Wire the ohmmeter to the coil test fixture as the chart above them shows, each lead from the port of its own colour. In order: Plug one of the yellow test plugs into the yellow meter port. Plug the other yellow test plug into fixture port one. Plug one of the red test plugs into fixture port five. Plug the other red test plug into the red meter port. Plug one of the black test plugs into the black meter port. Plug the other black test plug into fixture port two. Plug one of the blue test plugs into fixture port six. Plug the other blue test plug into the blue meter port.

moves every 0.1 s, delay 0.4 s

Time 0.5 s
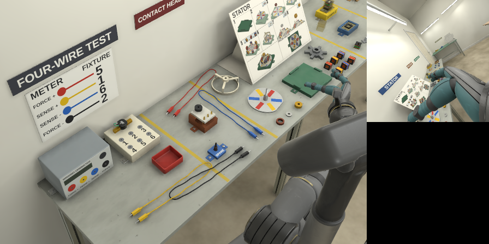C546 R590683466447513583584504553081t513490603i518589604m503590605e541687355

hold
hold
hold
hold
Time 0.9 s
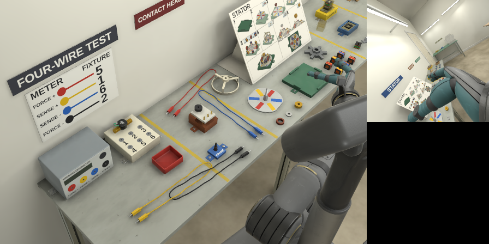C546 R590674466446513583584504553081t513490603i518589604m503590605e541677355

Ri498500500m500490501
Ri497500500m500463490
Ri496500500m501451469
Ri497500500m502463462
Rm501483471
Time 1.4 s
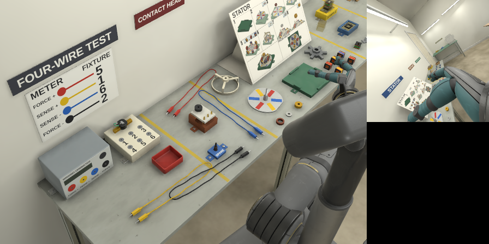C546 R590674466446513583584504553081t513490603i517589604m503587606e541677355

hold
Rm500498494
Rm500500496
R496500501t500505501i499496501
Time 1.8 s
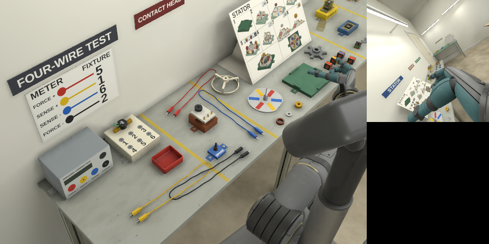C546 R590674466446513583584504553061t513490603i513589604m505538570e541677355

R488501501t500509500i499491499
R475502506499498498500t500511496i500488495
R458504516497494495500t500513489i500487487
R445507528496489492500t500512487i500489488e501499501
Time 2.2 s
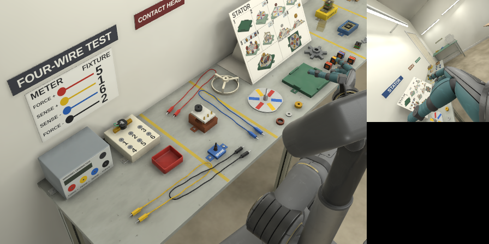C546 R590674466446513583584504553059t513491604i513588604m505537563e541677355

R436509539495485489500t500511490i500490492e504489511
R432513546494482488500t500511495i501490497e506481521
R431516549494480487500t501510499i502489500e513474528
R430521548494479486500t501511499i501490500e520471532
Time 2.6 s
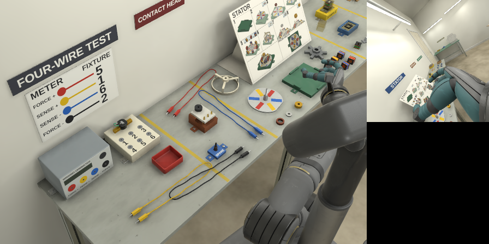C546 R578675470443517580582502558034t513507595i513570594m505537563e539679353

R430524545495478485500t501508500i500495500e525471535
R428529538495476484500i500496500e526473537
R427534530495474484500t500498500i500498499e526476539
R427540519495473484500t500501498i502490496m500500498
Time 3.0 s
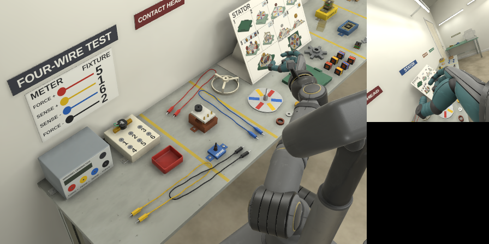C546 R558679483432530567570496572017t514518591i514559592m505537563e541674358

R429544507495473484500t500499500i500499500m501500500
R432548495496473484500t500502499i500498500
R436551483496473484500t500501501i499504502m500500501
R440552473496473485500
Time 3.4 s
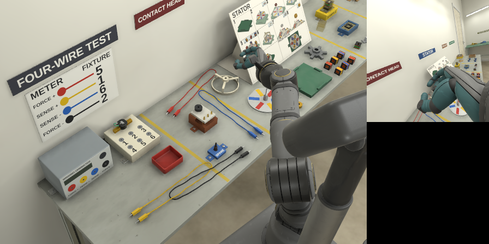C546 R533690494424547545546490588010t514523591i515554591m505537563e549665370

R445553465496474486500
R449553459497475488500
R453553454497477489500
R456553451497478489500
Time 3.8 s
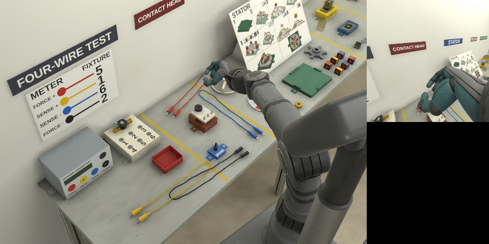C546 R511707491425563518515489598007t514525590i515553591m505536562e557661381

R459553448497478489500
R462551448497479490500
R466548450498480491500e512505542
R471544453498482492500e507507542
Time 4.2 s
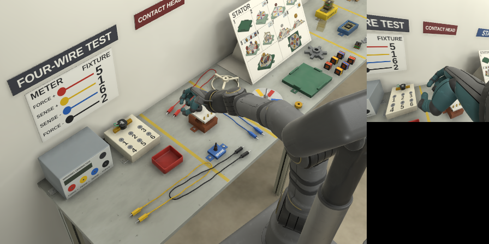C546 R492727474434575493482493598008t514525591i515554592m505536562e562659391

R475541456498483493500e497508535
R477540457498484493500e485508527
R477542457498484493500e475509522
R477544457499484494500e469512520
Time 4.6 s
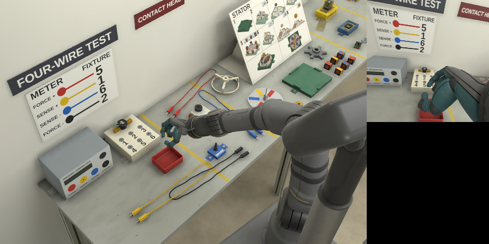C546 R480744456446581477460499591008t514525591i515554592m505536562e565660403

R477545457499483494500e464515519
R480544462499484494500
R484538471499486495500
R490529481499489496500
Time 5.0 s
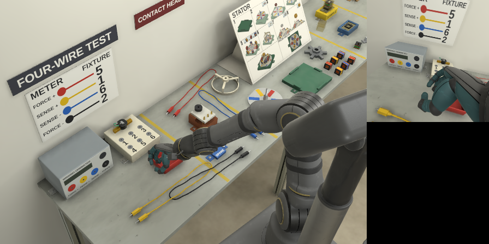C546 R474756443456584467445504584008t514525591i515554592m505536562e562662410

R495518490499493497500
R498510495
hold
R500501500500499500500
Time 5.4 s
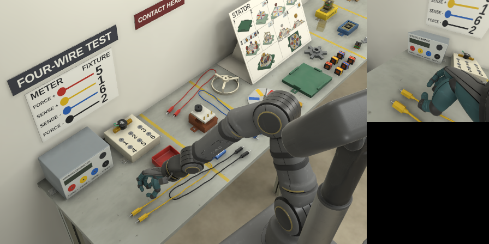C546 R467770431468586459432509573008t514525591i515554592m505536562e550668417

hold
hold
hold
R498505499
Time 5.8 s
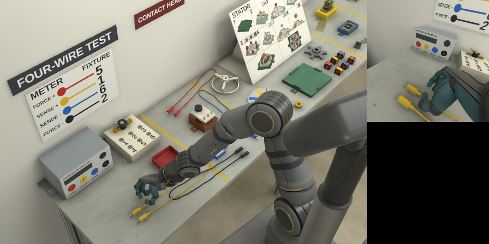C546 R467774428472586457429511569008t514525591i515554592m505536562e547670419

R496511497
R494517495
R493519493500501501500
R494516494
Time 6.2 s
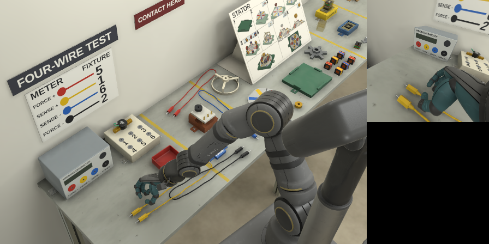C546 R467774429472586457428511569008t514525591i515554592m505536562e547670420

R496510495
R499505498
hold
hold
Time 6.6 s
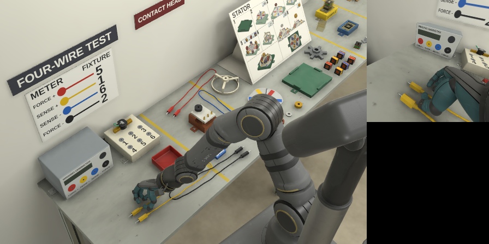C546 R464780426471586457429511569008t514525591i515554592m505536562e540673419

Rt501500500
hold
Rt500505500i500496501
Rt500505500
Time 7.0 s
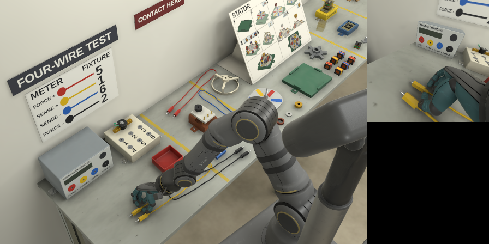C546 R464781426471586458429510570008t514525591i515554591m505536562e538674418

Ri500496501
Ri500495500
Rt500502500i501495500
Ri501495500
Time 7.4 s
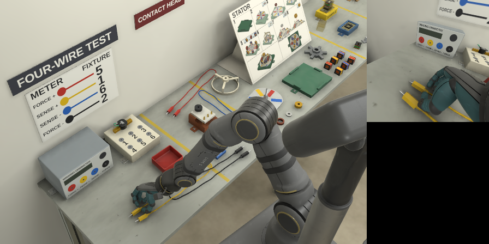C546 R464781426471586458429510570005t515527591i515552591m505536562e538674418

Rt500500499i500499500
Rt500502498i500498499m500500498
Rt500503497i500498498m500500497
Rt501505498i501497499
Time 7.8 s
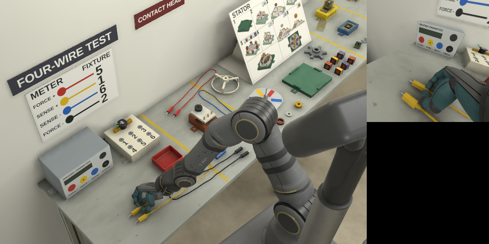C546 R464781426471586458429510570000t515530591i516546591m505536562e538674418

Rm500500497
Rt500503499i500497499
R500499500m500500497
R500496500t500504499
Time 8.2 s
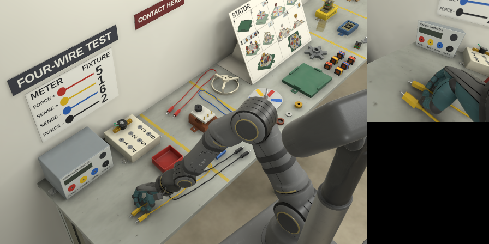C546 R464782426471586458429510570000t515530590i516546591m505537560e538674418

R500491500m500500497
R500484501t500502499i500498499
R500476501m500501499
R500468501m500500501
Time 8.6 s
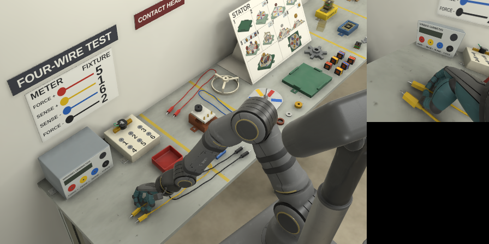C546 R464781426471586458429510570000t514531590i516546591m505537557e538674418

R501467500
R501472501m500500502
R501481501
R500490501
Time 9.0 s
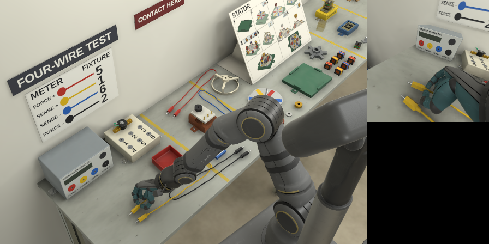C546 R464776426471586457429510570000t514531590i516546591m505537555e541672417

hold
hold
hold
R499495501499500500500
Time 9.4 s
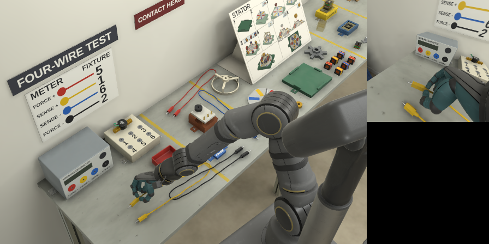C546 R464767426471586458429510570000t514531590i516546591m505537557e549668416

R498491501498501501500
R493488502490505507500
R489490504480509513500
R485497505471510516500
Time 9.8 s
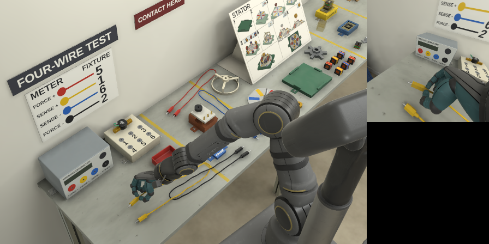C546 R464767426471586458429510570000t514531590i516546591m505537557e550668417

R483503505466510514500e526553572
R484507505466507509500e532571575
R484507506468506504500t501503499i501497499e533584568
R484507507469504497500m500500499e526587552
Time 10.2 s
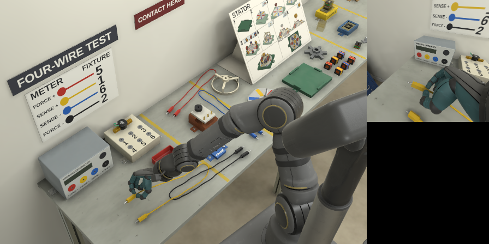C546 R461763426461576449432514572000t514531590i516546591m505537557e553669422

R483508506469504491500t501504499i501496499e512581535
R481509505468505482500i500496498m500500498
R480510504470508474500
R479509503475512466500t501505498m500501498
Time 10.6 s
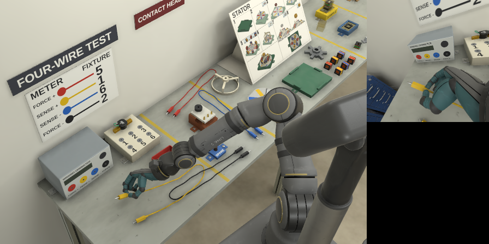C546 R455765427450549428437536568000t514531590i516546591m505537557e562689445

R479506502482516462500i501496498
R480502503490521461500
R480500503498525462500
R481498503506529465500
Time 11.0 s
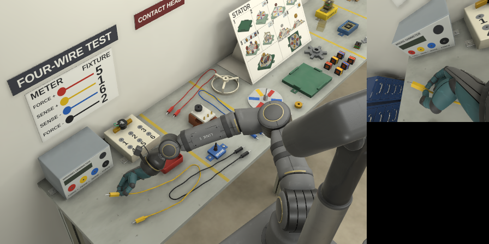C546 R448767428453531418453570554000t515531591i516546592m505537555e561711454

R481498503512533469500
R481498504517535475500
R481499505521536480500
R482501506523535486500
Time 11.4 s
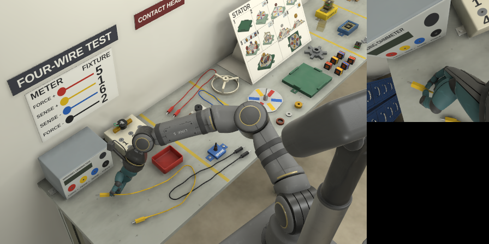C546 R442769429450544425502587549000t515531591i516546592m505538554e544705447

R482503506523532491500
R485505507520526496500
R488506507516519499500
R492506506511512500500
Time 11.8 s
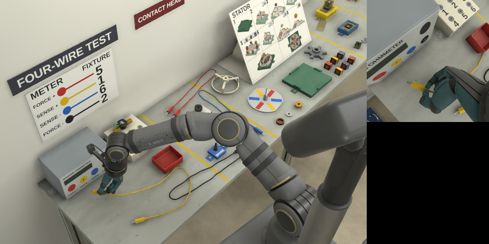C546 R434770432443573463551567554000t515531591i516546592m505538554e524697429

R495504504506507500500t500503498i500497498
R498502502503503500500t500502499i500497499m500499501
Rm500499502
R501500501
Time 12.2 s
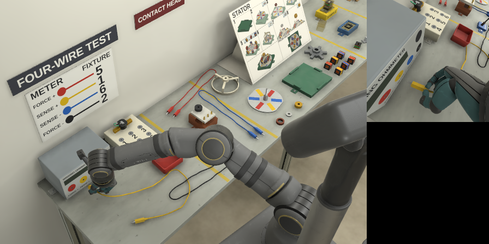C546 R429772435440580493567554551000t515531591i516546592m505538554e516699420

Rm500500502
hold
hold
hold
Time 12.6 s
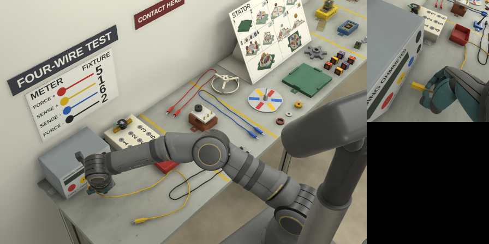C546 R429773436440580497568553551000t514531591i516546592m505537555e515700418

hold
R501499501
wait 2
R501499501502501502500
R501499502504502504500
R500499502506503506500
R499498502506503507500
R499498502506503507500
R499498503506502506500
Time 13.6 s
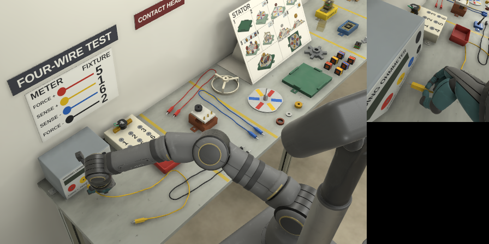C546 R429773436439579498568553551000t514531591i516546592m505537556e516699418

R498499503504502504500
R497499504
R496499505
R496499505
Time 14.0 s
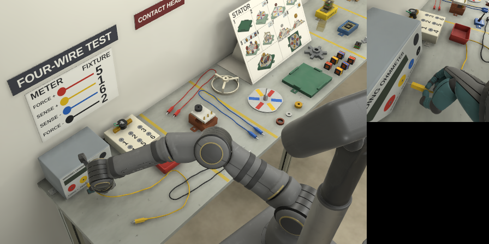C546 R428773437434575505566554552000t514531591i516546592m505537556e516697418

R497500505
R498499504
hold
hold
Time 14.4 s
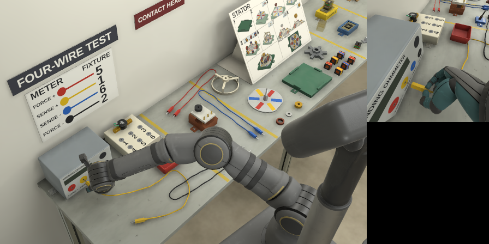C546 R427772438432572509565555553000t514531591i516546592m505537556e516698417

hold
R500500501t501504498i501496498m500500501
R499500500t501506497i501494497m500500499
R498501500t502509496i502492495m500500498
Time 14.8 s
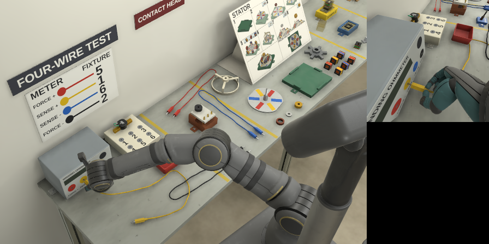C546 R426772439432572509565555553000t514531591i516546592m505537556e516698417

R497500501t502510495i502490494
R496500503t502512494i502489493m500500498
R495498505t502513493i501488492m500501498
R494498506t503514492i503487491
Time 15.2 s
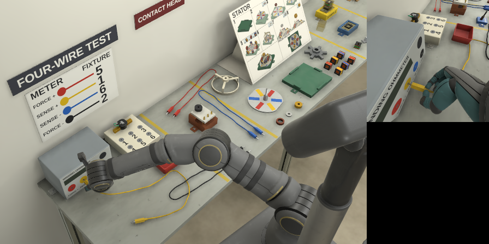C546 R426772439432572509565555553000t514531590i516546592m505537556e515698417

R493498506
R493497506501500501500
R492497507
R491496509
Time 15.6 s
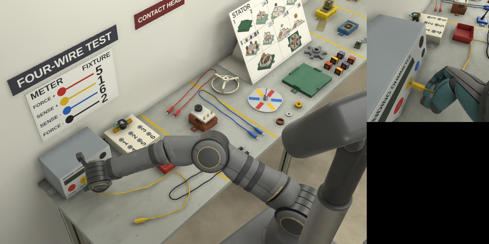C546 R424773439432573509565555553000t513531590i516546592m505538553e514700417

R490497510
R489497512
R499501502500500500500
R500501502
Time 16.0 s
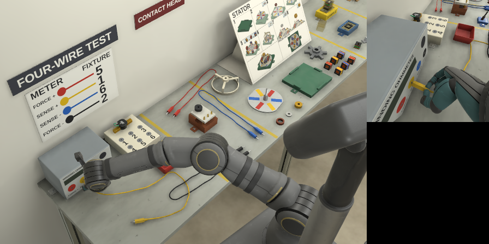C546 R424772439432573509565554553000t514532590i515547592m505538553e514701416

hold
hold
hold
hold
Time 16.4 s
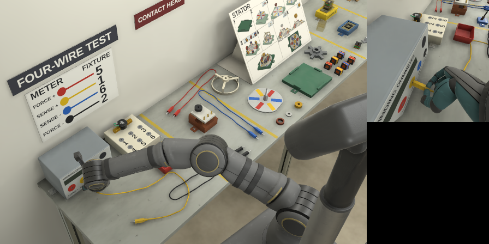C546 R423772439432573509565554553000t514533590i515548591m505538553e513702416

hold
R500500503
R500499504
R498499505
R496498507
R494497508
R493497509
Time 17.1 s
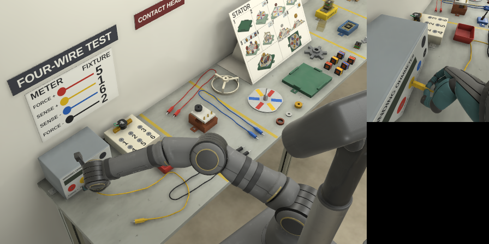C546 R424773439432573509565554553000t514533590i515547592m505538553e514701416

R492497509
R492496509
R490496511
R489496512
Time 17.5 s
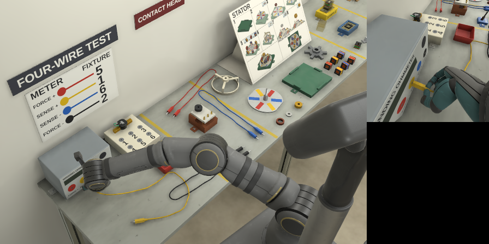C546 R423772440432573509566554553000t514533590i515547592m505538553e513703416

R499501502500500500500
hold
hold
hold
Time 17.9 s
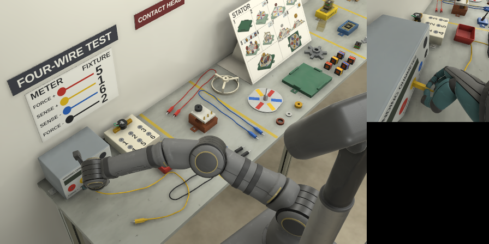C546 R423772440433574509566554552000t513534590i515548591m505538553e513704416

hold
hold
R500500501
hold
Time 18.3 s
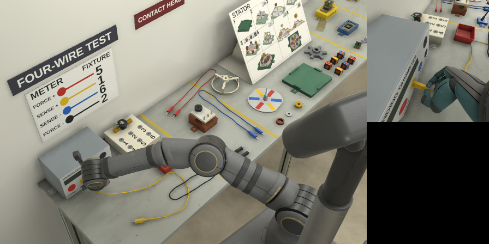C546 R423773440433574509566554552000t513533590i515547591m505538553e513703416

hold
hold
hold
hold
hold
